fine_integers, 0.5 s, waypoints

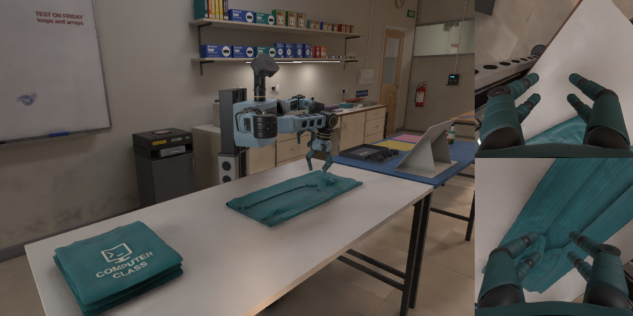R 411 -220 920, -14 -2 -99, -95 -28 14, 44, tips 19 -30 131, 19 30 131, -19 30 131, -19 -30 131. L 242 244 921, -31 -3 -95, 91 27 -31, 43, tips 18 30 131, 19 -30 131, -19 -30 131, -19 30 131. Base. Camera 652 -1562 1346, -41 87 -27, 91 42 -3
41121,-21990,92014,24329,-18248,-1562,4387,1855,-3006,13096,1857,3001,13086,-1857,2986,13099,-1857,-2988,13124,24179,24396,92065,-17461,-23048,3154,4347,1841,2984,13113,1857,-2984,13106,-1857,-2983,13091,-1857,2986,13092,0,0,0

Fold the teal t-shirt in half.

51536,-7226,90850,29203,-11431,-618,4444,1855,-2962,13099,1857,3036,13090,-1857,3037,13102,-1857,-3040,13128,33006,14705,90756,-11193,-28420,247,4360,1841,3048,13116,1857,-3018,13109,-1857,-3018,13095,-1857,3020,13096,0,0,0
